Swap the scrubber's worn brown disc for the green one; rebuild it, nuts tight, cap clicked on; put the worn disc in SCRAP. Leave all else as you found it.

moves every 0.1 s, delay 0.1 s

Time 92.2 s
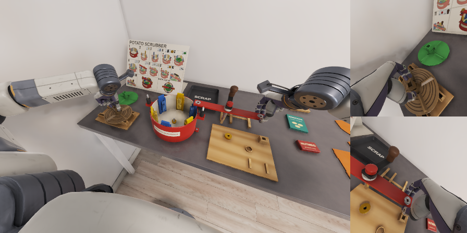C547 R586584330500600500534500594030t515525624i525570625m505570625r490543555l478542551e633548244 L424595361500600500579500438044t514483624i524424625m507424625r490460562l479461557e375546298

L498483527500526500500r500500502l500500502
L497493536500535500500r500500502
L496500542500541500500r500500502l500500502
L496503545501543500500
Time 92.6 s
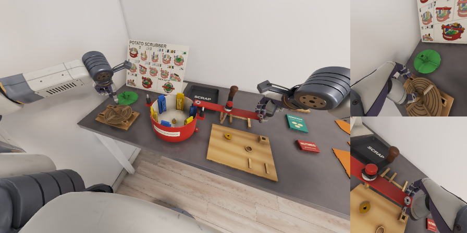C547 R586584330500600500534500594030t515525624i525570625m505570625r490543555l478542551e633548245 L423590370500600499557499418046t514484624i524423625m507423625r490460565l479461558e374547296

L496504546501544500500
L497504546501544500500
L497504545501543499500
L497504543501541499500e514489521
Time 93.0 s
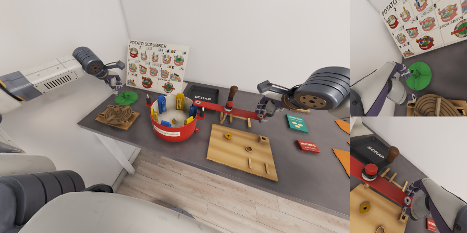C547 R586584330500600500534500594030t515525624i525570625m505570625r490543555l478542551e633548245 L422591387499600499503499400046t514484624i524423625m507423625r490460566l479461560e374547296

L497506537501534499500e516490523
L498510526502523500500
L499513513501512500500
Rt503526492i498486496m500487496 L499508505
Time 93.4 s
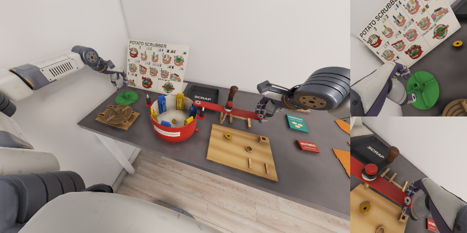C547 R586584330500600500534500594030t515525624i525570625m505570625r490543555l478542551e633548244 L421593401500600499459499409046t514484624i524423625m507423625r490460566l479461560e379544304

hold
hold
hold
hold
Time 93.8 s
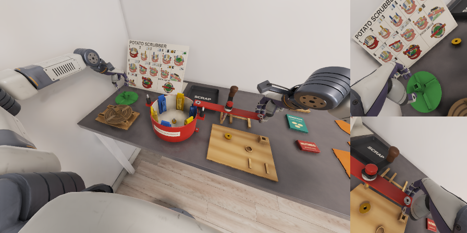C547 R586584330500600500534500594030t515525624i524570625m505570625r490543555l478542551e633548245 L421595403500600500455500411046t515484624i524423625m507423625r490460566l479461560e380544305

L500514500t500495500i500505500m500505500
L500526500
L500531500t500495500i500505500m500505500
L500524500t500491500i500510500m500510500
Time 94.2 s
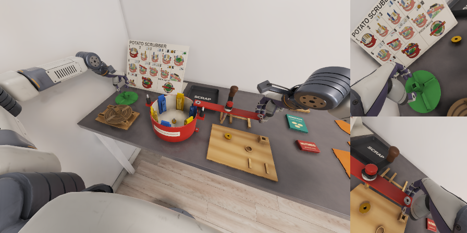C547 R586584330500600500534500594030t515525624i524570625m505570625r490543555l478542551e633548245 L421600403500600500455500410039t515481624i524427625m507426626r490460566l479461560e380545306

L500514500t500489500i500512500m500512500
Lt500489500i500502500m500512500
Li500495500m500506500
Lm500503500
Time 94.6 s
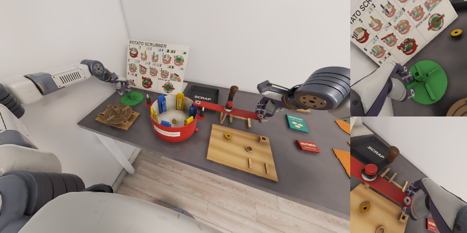C547 R586584330500600500534500594030t515525624i524570625m505570625r490543555l478542551e633548245 L421607403500600500455500411017t515470624i524437626m507439626r490460566l479461560e381547306

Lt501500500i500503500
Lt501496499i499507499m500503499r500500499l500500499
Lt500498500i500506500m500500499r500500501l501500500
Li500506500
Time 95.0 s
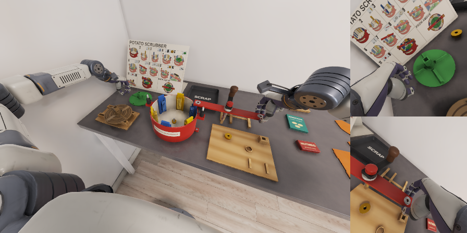C547 R586584330500600500534500594030t515525624i524570625m505570625r490543555l478542551e633548245 L421607403500600500455500411011t515466624i524436625m507443625r490460565l478461559e381547306

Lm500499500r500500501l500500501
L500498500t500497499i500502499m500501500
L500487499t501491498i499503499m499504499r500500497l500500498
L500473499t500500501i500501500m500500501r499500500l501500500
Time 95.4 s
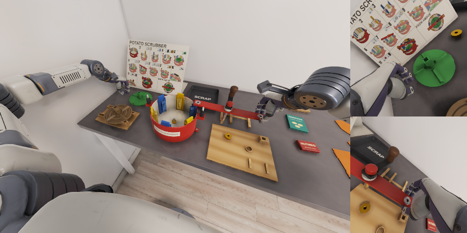C547 R586584330500600500534500594030t515525624i524570625m505570625r490543555l478542551e633548244 L421606403500600500455500410007t515464624i524440625m507442625r490460566l479461560e381547306

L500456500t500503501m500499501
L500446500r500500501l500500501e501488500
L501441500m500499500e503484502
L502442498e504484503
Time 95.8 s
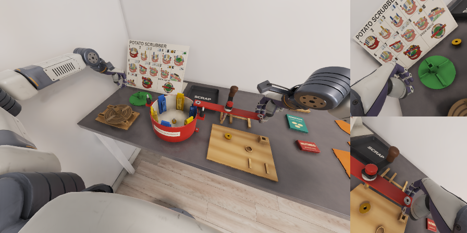C547 R586584330500600500534500594030t515525624i524570625m505570625r490543555l478542551e633548245 L421589403500600500456500410008t515465625i524441625m506442626r490460566l479461560e381543305

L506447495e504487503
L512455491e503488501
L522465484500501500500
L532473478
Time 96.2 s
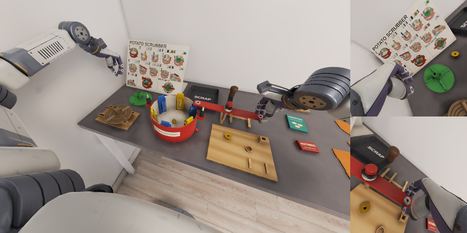C547 R586584330500600500534500594030t515525624i524570625m505570625r490543555l478542551e633548245 L423571401500600500456500410009t515465625i524441625m506442625r490460566l479461560e381539306

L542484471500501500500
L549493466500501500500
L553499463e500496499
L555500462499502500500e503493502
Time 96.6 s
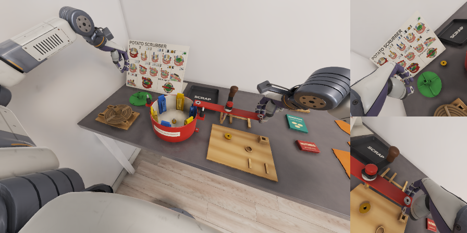C547 R586584330500600500534500594030t515525624i524570625m505570625r490543555l478542551e633548245 L438564391500600500454500411009t515465625i524441625m506442625r490460566l479461560e381537305

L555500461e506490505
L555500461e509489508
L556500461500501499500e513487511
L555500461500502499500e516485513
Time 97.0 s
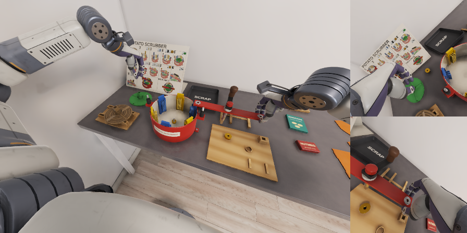C547 R586584330500600500534500594030t515525624i524570625m505570625r490543555l478542551e633548245 L460564376499600500453500412009t515465625i524441625m506442625r490460566l479461560e383534306

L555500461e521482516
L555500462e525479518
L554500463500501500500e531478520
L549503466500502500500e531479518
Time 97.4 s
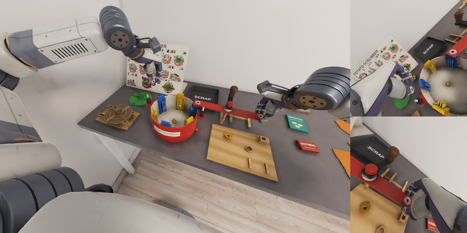C547 R586584330500600500534500594030t515525624i524570625m505570625r490543555l478542551e633548245 L481564360500600500451500413009t515465625i524441625m506442625r490460566l479461560e391527312

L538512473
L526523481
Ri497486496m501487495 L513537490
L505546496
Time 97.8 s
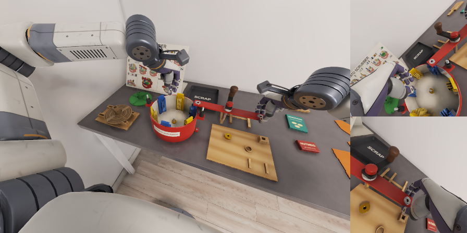C547 R586584330500600500534500594030t515525624i524570625m505570625r490543555l478542551e633548245 L498570349500600501450500414009t515465625i524441625m506442625r490460566l479461560e402523320

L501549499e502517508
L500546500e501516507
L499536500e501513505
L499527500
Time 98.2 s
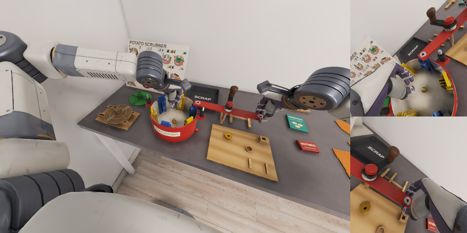C547 R586584330500600500533500594030t515525624i523570625m507570625r490543555l478542551e633548244 L499586348500600500450500414009t515465625i524441625m506442625r490460566l479461560e403527322

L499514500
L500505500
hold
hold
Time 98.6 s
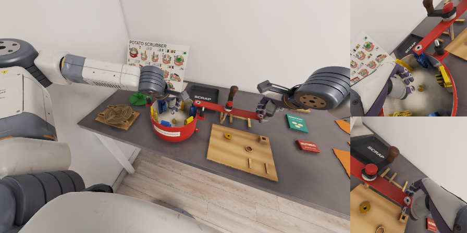C547 R586584330500600500533500594030t515525624i523570625m507570625r490543555l478542551e633548244 L498593348500600500450500414009t515465625i524441625m506442625r490460566l479461560e403530323

L500486500t500505500i500495500m500494500
L500471500t500517500i500483500m500482500
L499455501t500518500i500482500m500482500
L496451503e495481490
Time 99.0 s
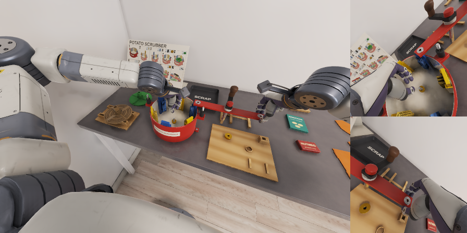C547 R586584330500600500533500594030t515525624i523570625m507570625r490543555l478542551e633548244 L498588348500600500450500414020t515470625i524436625m506435625r490460566l479461560e403529322

L488459511
L477472521
L466487531499499500500
L459495538
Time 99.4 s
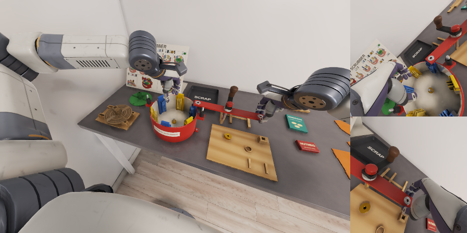C547 R586584330500600500533500594030t515525624i523570625m507570625r490543555l478542551e633548245 L492572354500600500450500414046t515484625i524423625m506423625r490460566l479461560e396526317

L457500541e477515485
L456500542e481512486
L456500542501499500500
L456500542
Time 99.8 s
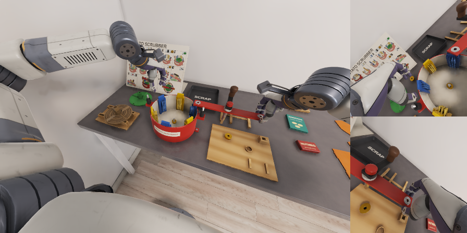C547 R586584330500600500533500594030t515525624i523570625m507570625r490543555l478542551e633548244 L478571367500600499450499413046t515484625i524423625m506423625r490460566l479461560e390530313

L456501541500499500500
L456500541
L456499541500499500500
L458501539e501502502
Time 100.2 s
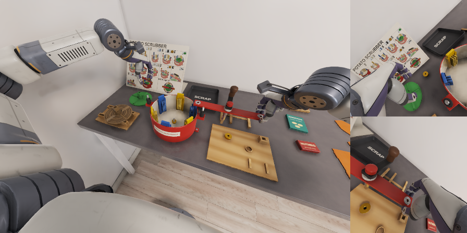C547 R586584330500600500533500594030t515525624i523570625m507570625r490543555l478542551e633548244 L461571384500600499451500413046t515484625i524423625m506423625r490460566l479461560e386535310

L463506535501499501500e502502503
L469513529e502503503
L479523519e501506503
L488529511
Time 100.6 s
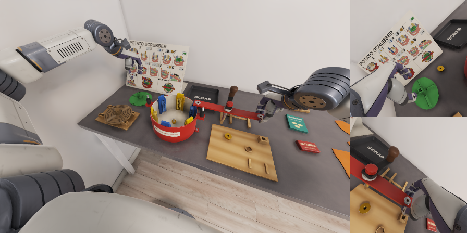C547 R586584330500600500533500594030t515525624i523570625m507570625r490543555l478542551e633548244 L445575399500600500452499412046t515484625i524423625m506423625r490460566l479461560e387537311

L495536504
L498540501
L500539500
L500533500
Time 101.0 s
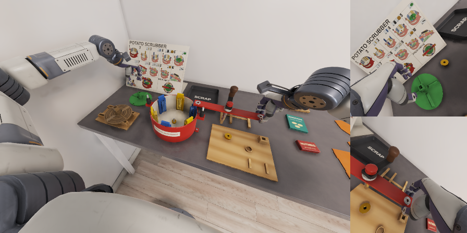C547 R586584330500600500533500594030t515525624i523570625m507570625r490543555l478542551e633548245 L443587401500600500452500412046t515484625i524423625m506423625r490460566l479461560e386540311

L500520500
hold
hold
hold
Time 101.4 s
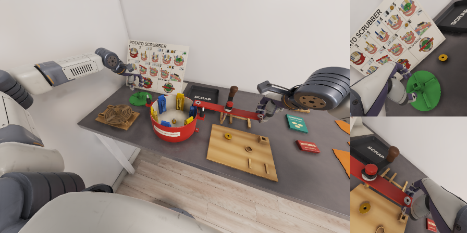C547 R586584330500600500533500594030t515525624i523570625m507570625r490543555l478542551e633548244 L443596401500600500452500412046t515484625i524423625m506423625r490460566l479461560e386543312

hold
L501513502t500494500i500505500m500505500
L502526503500501500500t500493500
L502531502i500505500m500505500e504505505
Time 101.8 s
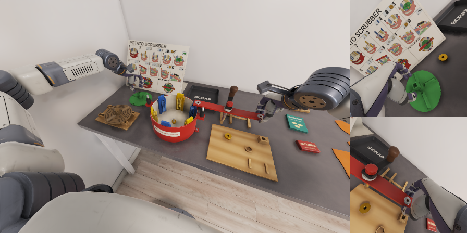C547 R586584330500600500533500594030t515525624i523570625m507570625r490543555l478542551e633548245 L443598401500600500452500412041t515481625i524425625m506425625r490460566l479461560e386543312

L501525501t500495500i500505500m500505500e502502502
L500514500i500502500m500502500
Lt500493498i499504499m500504499r500500498l500500498
Lt500498500i500502500m500502500r499500500l501500500
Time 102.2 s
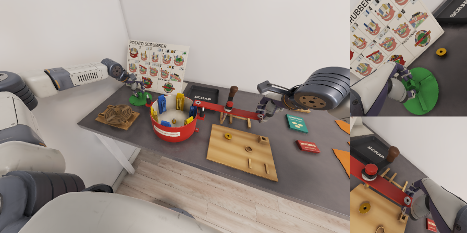C547 R586584330500600500533500594030t515525624i523570625m507570625r490543555l478542551e633548244 L444607402500600500452500413030t515475625i524430625m506430625r490460566l479461560e387544313

Lt500494499i500504500m500504499r500500499l500500499
Ri500487496 Lt500493501i500509501m500509501r500500501l500500501
Lt500499500i500501500m500501500
Lt500494498i500502499m500503499r500500499l500500499
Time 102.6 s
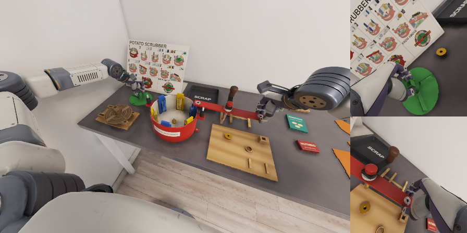C547 R586584330500600500533500594030t515525624i523570625m507570625r490543555l478542551e633548244 L444607402500600500452500413018t515469624i524436626m506436626r490460565l478461559e387544313

Lt501489496i499503498m500504497r500500497l501500497
Lt501488496i499505498
Li499506498m500506498r500500497l501499497
Lr500500497
Lm499506498l501499498
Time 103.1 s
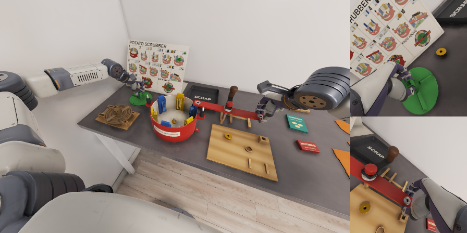C547 R586584330500600500534500594030t515525624i524570625m507570625r490543555l478542551e633548244 L444607402500600500452500413016t515467623i523436625m507436625r490460563l479461556e387544313

Lr500500497l500500498
Ll500500498
hold
L500492500r500499498l500499498
L500478500
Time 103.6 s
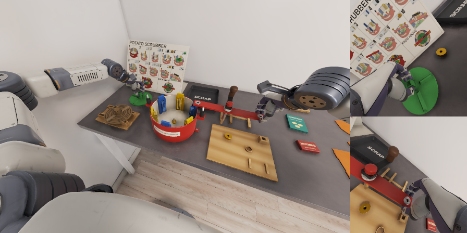C547 R586584330500600500534500594030t515525624i524570625m507570625r490543555l478542551e633548244 L444607402499600500452500413016t515467623i523436625m506437625r490460559l479460553e387544313

L500461500
L500447499r500499499l500499499
L501439499
L501437498e502482498
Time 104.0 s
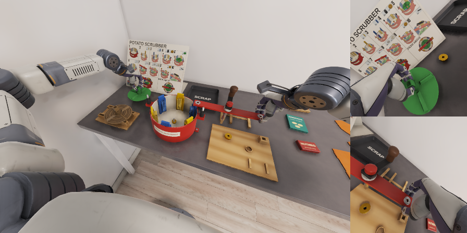C547 R586584330500600500534500594030t515525624i524570625m507570625r490543555l478542551e633548244 L444594402500600500452500413016t515467623i523436625m506437625r490459557l478459552e387542312

L505443495t500490497r499499499e504481500
L510449490e504483500
L519461482e502487498
L528471473e500488496
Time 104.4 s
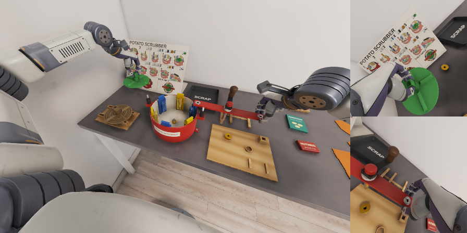C547 R586584330500600500534500594030t515525624i524570625m507570625r490543555l478542551e633548244 L446570399500600500452500412016t515467623i523436624m506437625r490458556l478458551e388534312

L538482464
L545491456
L549497452
L550500450
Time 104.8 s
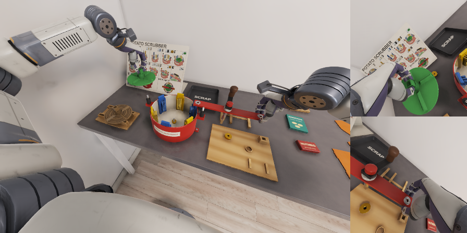C547 R586584330500600500534500594030t516525624i524570625m507570625r490543555l478542551e633548245 L459564387499600500452500412016t515467623i523436624m506437625r490458556l478458551e388532311

L551500450e509487505
L551500450e515483508
L551499451e520480511
L550500451e524480513
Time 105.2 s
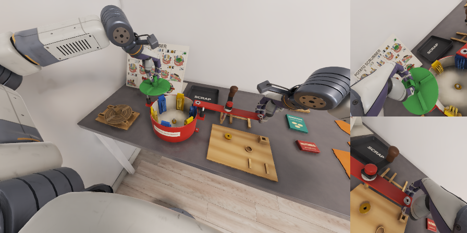C547 R586584330500600500534500594030t515525624i524570625m507570625r490543555l478542551e633548244 L479564368500600501452500413016t515467623i523436624m506437625r490458556l478458551e391527313

L544504458e525482513
L534513466e522488512
L521526478e515499511
L510541489e507509510
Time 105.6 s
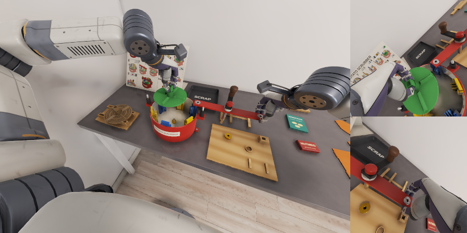C547 R586584330500600500534500594030t516525624i524570625m507570625r490543555l478542551e633548245 L496565351499600500452500413016t515467623i523436624m506437625r490458556l478458551e401520318

L503549497e503515509
L500551500500501499500e500519508
Rt503527491i498487497m498487496 L500544500e501517507
L500534499
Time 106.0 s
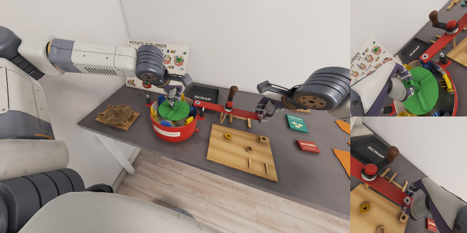C547 R586584330500600500534500594030t516525624i524570625m507570625r490543555l478542551e633548244 L498583348500600500451500413016t515467623i523436624m506437625r490458556l478458551e403525321

L500521500500500500500
L500510500
hold
hold
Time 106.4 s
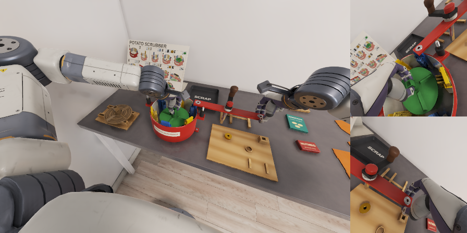C547 R586584330500600500533500594030t515525624i523570625m505570625r490543555l478542551e633548244 L498593348500600500451500413016t515467623i523436624m506437625r490458556l478458551e404529323

hold
hold
L499500499500501500500
L499501499500502500500
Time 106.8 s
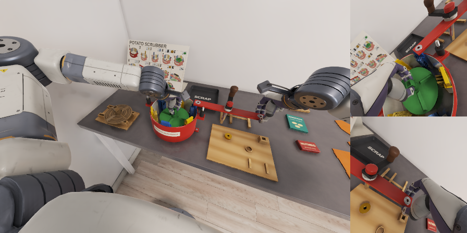C547 R586584330500600500533500594030t515525624i523570625m505570625r490543555l478542551e633548244 L498593348500600500451500413016t515467623i523436624m506437625r490458556l478458551e404529323

L499504499500502500500
L499506499500502500500
L500508499
L500510500500501500500
